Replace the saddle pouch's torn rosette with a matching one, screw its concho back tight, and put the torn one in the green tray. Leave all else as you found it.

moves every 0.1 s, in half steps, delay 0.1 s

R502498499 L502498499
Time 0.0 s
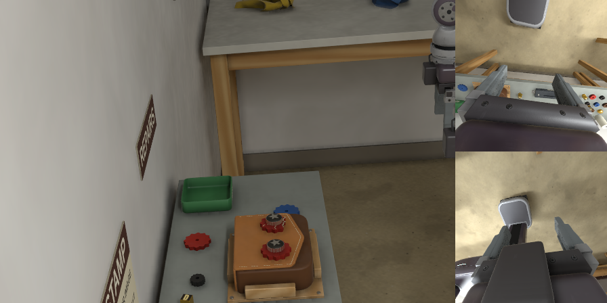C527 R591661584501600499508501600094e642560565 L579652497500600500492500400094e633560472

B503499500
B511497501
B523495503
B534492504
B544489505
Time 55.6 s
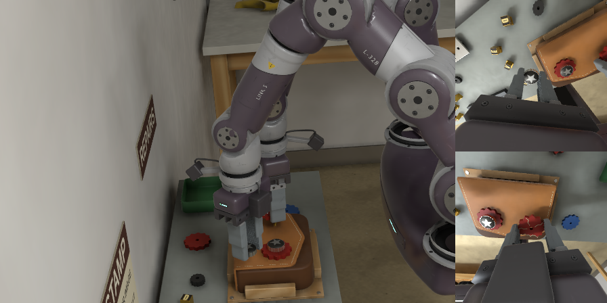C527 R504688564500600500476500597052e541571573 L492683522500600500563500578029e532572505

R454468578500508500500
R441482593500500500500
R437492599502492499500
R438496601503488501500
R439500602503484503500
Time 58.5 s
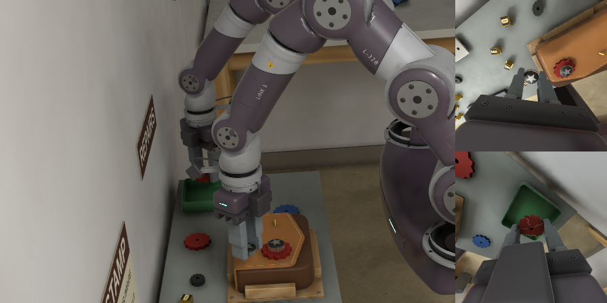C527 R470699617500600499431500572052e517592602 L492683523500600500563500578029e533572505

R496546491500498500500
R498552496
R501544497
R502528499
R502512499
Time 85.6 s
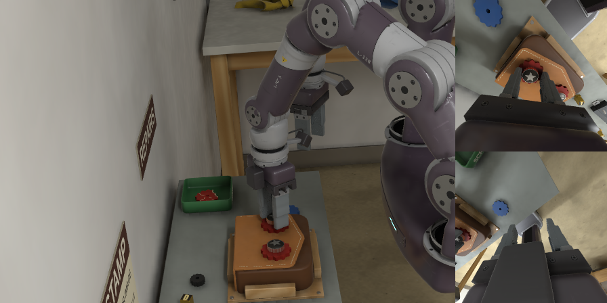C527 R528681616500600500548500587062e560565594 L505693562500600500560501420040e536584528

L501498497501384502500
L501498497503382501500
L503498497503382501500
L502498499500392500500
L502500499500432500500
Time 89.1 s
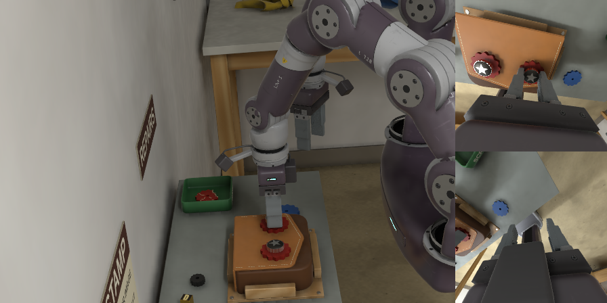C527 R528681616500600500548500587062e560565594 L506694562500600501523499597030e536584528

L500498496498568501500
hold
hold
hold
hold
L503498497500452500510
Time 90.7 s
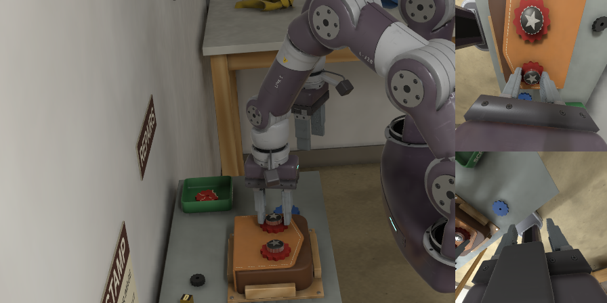C527 R528681616500600500548500587062e560565594 L506694562500600500400500499039e536584528

L501498497500384500500
L503498497500384500500
L503498497503384501500
L502498499503384501500
L501498497500382500500
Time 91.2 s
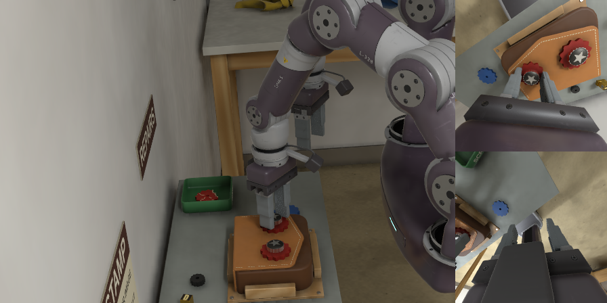C527 R528681616500600500549500587062e560565594 L506694562499600500456500410039e537584528

L501500497500384500500
L502500499503384501500
L502498499503384501500
L503498497500384500500
L501498497500382500500
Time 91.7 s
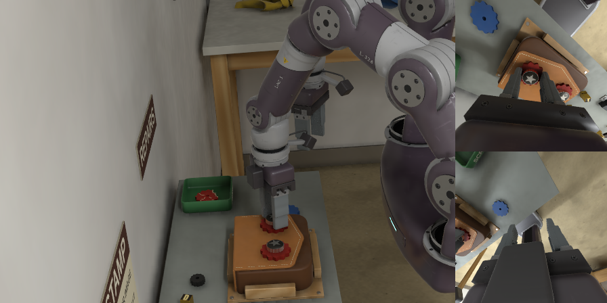C527 R528681616500600500549500587062e560565594 L506694562500600500559500420039e537584528

L502498499503382501500
L502498499503384501500
L501498497500384500500
L501498497500384500500
L501498497501392502500
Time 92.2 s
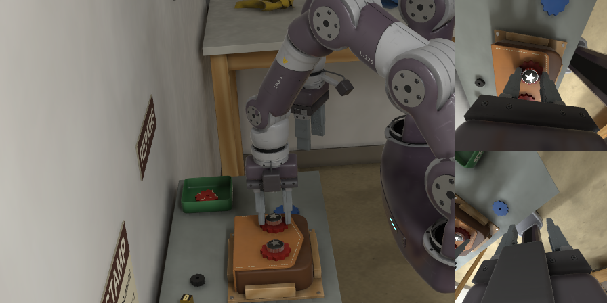C527 R528681616500600500548500587062e560565594 L506694562500600500599500517039e536584528

L501498497501432502500
L502498499500476500500
hold
hold
hold
L501498497500550500485
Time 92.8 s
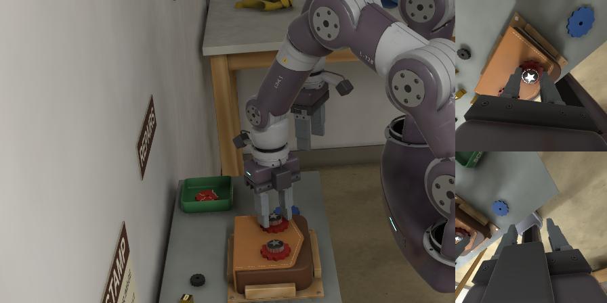C527 R528681616500600500548500587062e560565594 L506694562500600499589500546039e537585528

L501498497500598500500
L501500497500616500500
L499500498500616500500
L499500498500618500492
L501500497500618500500
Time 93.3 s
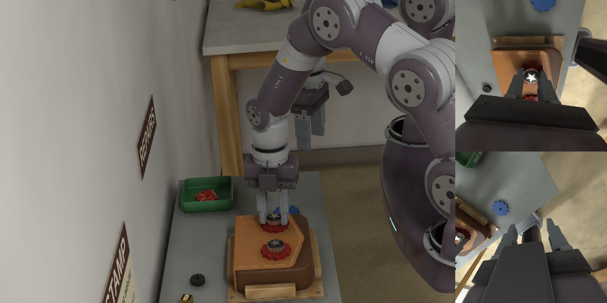C527 R528681616500600500548500587062e560565594 L505694562499600500595501468030e537584528

L501500497499616498500
L502500499497616499500
L502500499498616501500
L502500499498618501500
L502500499497616499500
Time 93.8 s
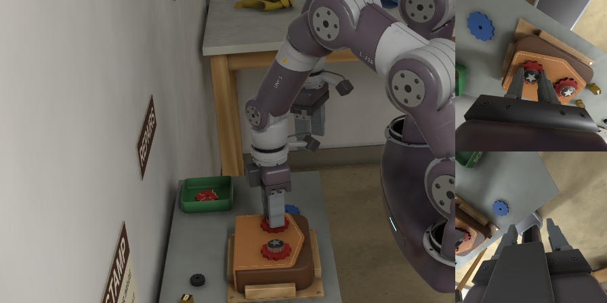C527 R528681616500600500548500587062e560565594 L505694563499600500514500401030e537585528

L502500499497618499500
L501500497500616500500
L503500497500616500500
L503500497498616501500
L503498497498618501500
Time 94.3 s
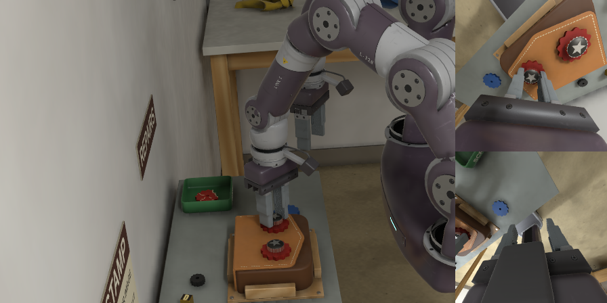C527 R528681616500600500549500587062e560565594 L505694563500600501418500442030e536585528

L503498497498618501500
Re502500499 L503498497498616501500e496496506
L503500497498618501500
L503500497498618501500
L503500497498616501500
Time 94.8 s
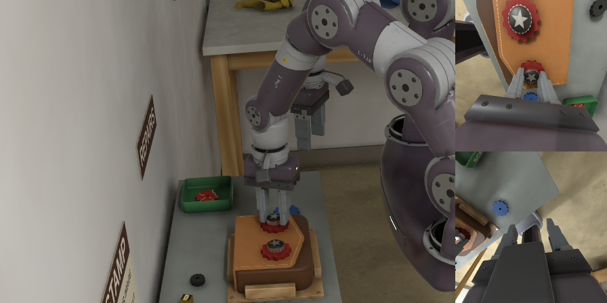C527 R528681616500600500548500587062e560565594 L506694563500600500412500547030e536584529

L501500497500618500500
L501500497500618500500
L501498497498616501500
L501498497498616501500
L501498497500610500500
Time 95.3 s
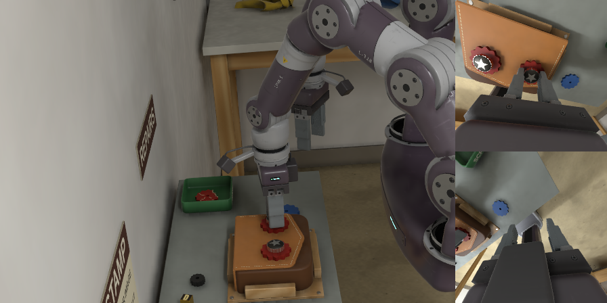C527 R528681616500600500548500587062e560565594 L506694562500600500502500600030e536584529

L501498497500568500500
L501498497500524500500
hold
hold
hold
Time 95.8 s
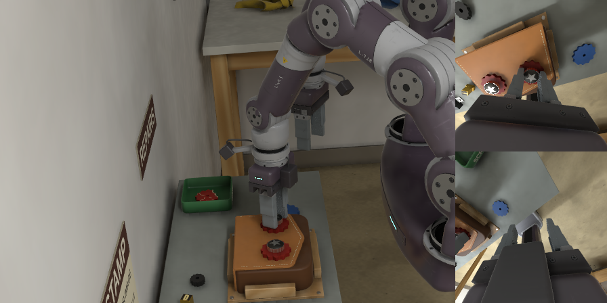C527 R528681616500600500548500587062e560565594 L506694562500600500552500585030e536584529

L501498497500450500510
L499498498500400500509
L499500498500382500500
L499500498500380500500
L502498499501380502500
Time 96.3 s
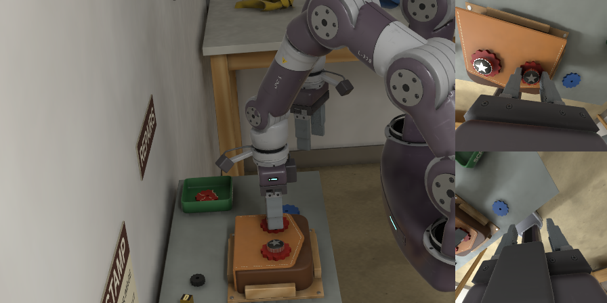C527 R528681616500600500548500587062e560565594 L505694562500600500473500596039e536584529

L502498499501382502500
L501498497502382499500
L501498497502380499500
L501498497500380500500
L502500499500380500500
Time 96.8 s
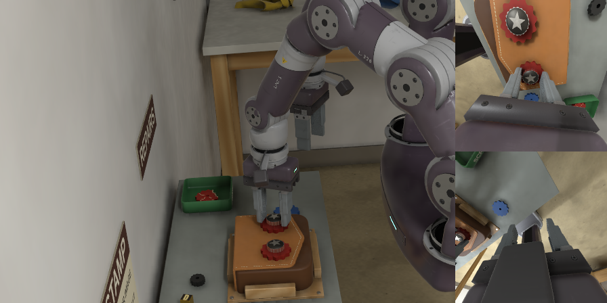C527 R528681616500600500548500587062e560565594 L505694562500600500404500528039e536584529

L502500499500382500500
L501498497500382500500
L501498497503382501500
L501498497503380501500
L503498497500380500500
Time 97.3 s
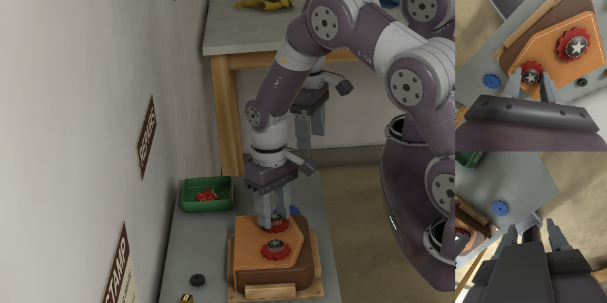C527 R528681616500600500548500587062e560565594 L505694562499600500442500419039e536584529

L502498499500382500500
L502498499503382501500
L501498497503390501500
L501498497500432500500
L501498497500476500500
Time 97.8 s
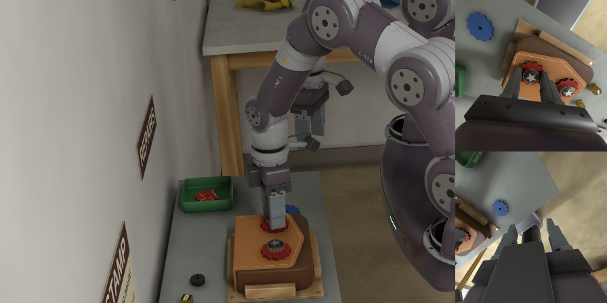C527 R528681616500600500548500587062e560565594 L505694562500600500534500406039e536584529

hold
hold
L502500499500500500500
hold
hold
hold
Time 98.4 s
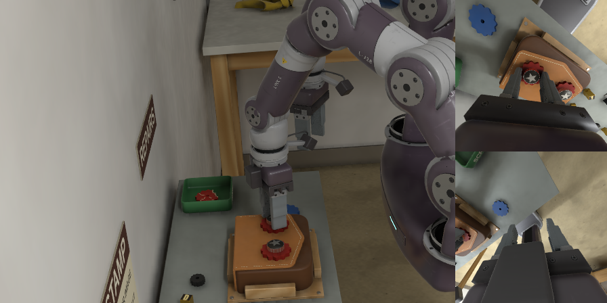C527 R528681616500600500548500587062e560565594 L505694563500600500535500406039e536585529

L501498497500546500485
L501498497500590500500
L501498497500608500500
L501498497500608500500
L503498497500608500500
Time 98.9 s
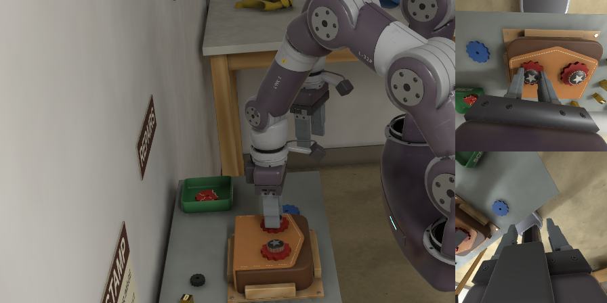C527 R528681616500600500548500587062e560565594 L505694563500600500472500404030e536585529

L503498497500608500492
L503498497498606501500
L501498497498608501500
L501498497498608501500
L501498497498606501500
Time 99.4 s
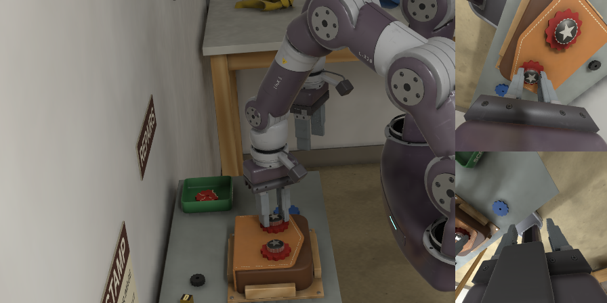C527 R528681616500600500548500587062e560565594 L505694563500600501404500473030e536584529

L500498496498606501500
L500498496498610501500
L501498497498608501500
L503498497498604501500
L501498497500584500500
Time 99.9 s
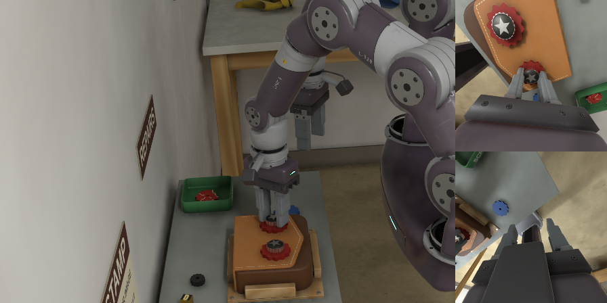C527 R528681616500600500548500587062e560565594 L505694563500600500426500567030e536585529

L501498497500564500500
L501498497500554500500
L501498497498552501500
L501498497498554501500
L501498497500552500500
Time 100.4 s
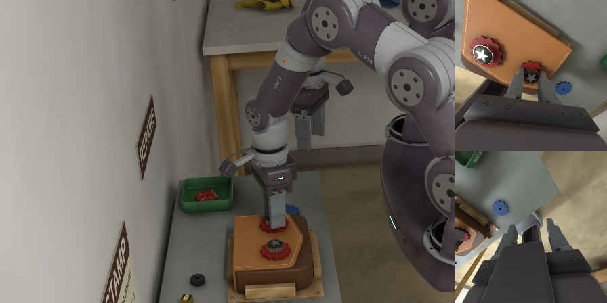C527 R528681616500600500548500587062e560565594 L505694562500600500481500598031e536585529

L502498499500538500500
L502498499500524500500
L501498497500518500504
L501498497500518500500
L502498499500498500500
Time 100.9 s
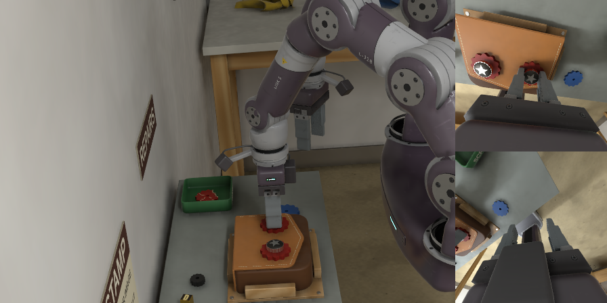C527 R528681616500600500548500587062e560565594 L505694562500600500504500600029e536585529

hold
hold
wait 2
L501498497500498500517
hold
hold
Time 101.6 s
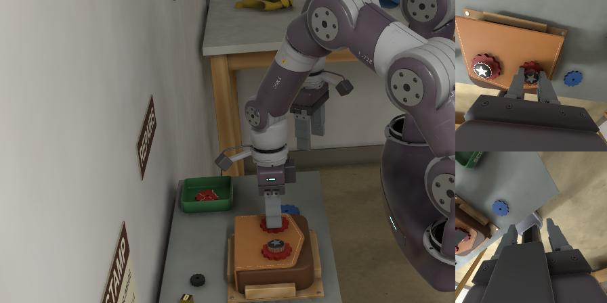C527 R528681616500600500548500587062e560565594 L505694563500600500502500600046e536585529

hold
L503496497
L503484497
L502470499
L504452498
L506440493
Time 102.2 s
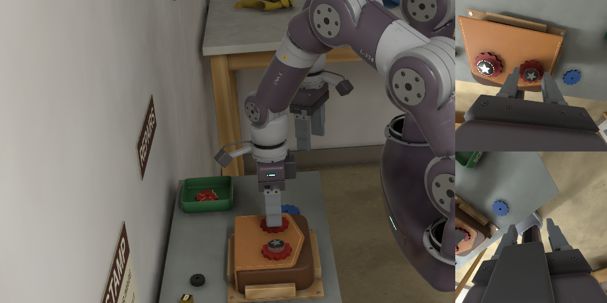C527 R528681616500600500548500587062e560565594 L505690562500600500502500600046e538581527

L516432482
L527432472
L533446467
L533464465
L525480473
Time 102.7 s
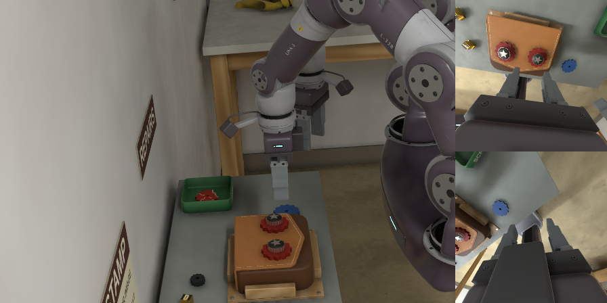C527 R528681616500600500548500587062e560565594 L510675558499600500502500600046e545572519

L518488481
L510494489
hold
hold
hold
